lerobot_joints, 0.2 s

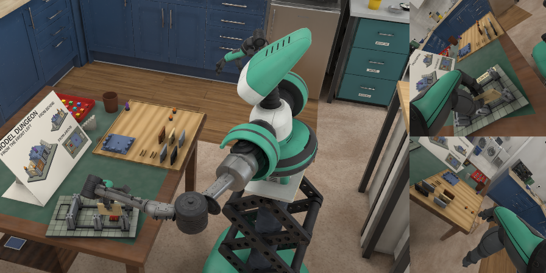R joints 15 55 43 139 82 -113 18, 335 -341 316, 1 0 -100, 98 20 1, 96, tips 15 -12 123, 21 106 124, 4 106 125, -13 107 122, -28 104 102. L joints 75 82 -69 82 122 -73 -72, 479 437 145, 1 0 -100, -42 91 0, 5, tips 15 -35 124, 24 -54 126, 6 -56 124, -10 -42 56, -22 -42 51. Torso joints 219. Base. Camera -203 1206 1255, 30 -72 -62, -91 -42 4
{"right_j1.pos": 15.1, "right_j2.pos": 55.1, "right_j3.pos": 43.4, "right_j4.pos": 139.3, "right_j5.pos": 81.6, "right_j6.pos": -113.4, "right_j7.pos": 18.1, "right_grip.pos": 100, "right_thumb_x.pos": 15.0, "right_thumb_y.pos": -12.1, "right_thumb_z.pos": 123.0, "right_index_x.pos": 21.1, "right_index_y.pos": 105.7, "right_index_z.pos": 124.2, "right_middle_x.pos": 4.0, "right_middle_y.pos": 106.3, "right_middle_z.pos": 125.3, "right_ring_x.pos": -12.5, "right_ring_y.pos": 106.7, "right_ring_z.pos": 121.6, "right_little_x.pos": -28.1, "right_little_y.pos": 104.4, "right_little_z.pos": 102.2, "left_j1.pos": 74.9, "left_j2.pos": 82.2, "left_j3.pos": -68.8, "left_j4.pos": 82.4, "left_j5.pos": 122.0, "left_j6.pos": -72.8, "left_j7.pos": -71.7, "left_grip.pos": 5, "left_thumb_x.pos": 14.8, "left_thumb_y.pos": -35.3, "left_thumb_z.pos": 123.7, "left_index_x.pos": 24.5, "left_index_y.pos": -54.3, "left_index_z.pos": 125.6, "left_middle_x.pos": 6.3, "left_middle_y.pos": -56.5, "left_middle_z.pos": 124.0, "left_ring_x.pos": -10.3, "left_ring_y.pos": -42.0, "left_ring_z.pos": 56.3, "left_little_x.pos": -21.9, "left_little_y.pos": -41.7, "left_little_z.pos": 50.8, "t1.pos": 219.1, "forward.pos": 0.0, "left.pos": 0.0, "turn_left.pos": 0.0}

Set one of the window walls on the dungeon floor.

{"right_j1.pos": 15.1, "right_j2.pos": 55.1, "right_j3.pos": 43.5, "right_j4.pos": 139.3, "right_j5.pos": 81.6, "right_j6.pos": -113.4, "right_j7.pos": 18.0, "right_grip.pos": 100, "right_thumb_x.pos": 14.9, "right_thumb_y.pos": -12.0, "right_thumb_z.pos": 123.1, "right_index_x.pos": 21.1, "right_index_y.pos": 105.6, "right_index_z.pos": 124.3, "right_middle_x.pos": 3.9, "right_middle_y.pos": 106.3, "right_middle_z.pos": 125.3, "right_ring_x.pos": -12.6, "right_ring_y.pos": 106.7, "right_ring_z.pos": 121.6, "right_little_x.pos": -28.2, "right_little_y.pos": 104.3, "right_little_z.pos": 102.2, "left_j1.pos": 74.9, "left_j2.pos": 82.3, "left_j3.pos": -68.8, "left_j4.pos": 82.6, "left_j5.pos": 122.0, "left_j6.pos": -72.5, "left_j7.pos": -71.5, "left_grip.pos": 0, "left_thumb_x.pos": 18.2, "left_thumb_y.pos": -50.3, "left_thumb_z.pos": 118.7, "left_index_x.pos": 21.5, "left_index_y.pos": -44.3, "left_index_z.pos": 121.6, "left_middle_x.pos": 5.8, "left_middle_y.pos": -50.7, "left_middle_z.pos": 121.1, "left_ring_x.pos": -10.4, "left_ring_y.pos": -43.0, "left_ring_z.pos": 55.3, "left_little_x.pos": -21.4, "left_little_y.pos": -41.3, "left_little_z.pos": 51.0, "t1.pos": 219.1, "forward.pos": -0.1, "left.pos": 0.1, "turn_left.pos": 0.0}
